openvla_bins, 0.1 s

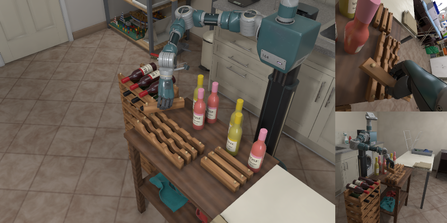R -14 -40 1534, -25 61 75, 22 80 -56, 23, tips 15 29 125, 23 67 125, 4 67 125, -13 73 122, -28 75 109. Base. Camera 1146, -1 -74 -67

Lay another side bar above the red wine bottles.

127 115 141 127 119 120 23 128 128 128 128 128 128 128 128 128 128 128 128 128 128 128 128 128 128
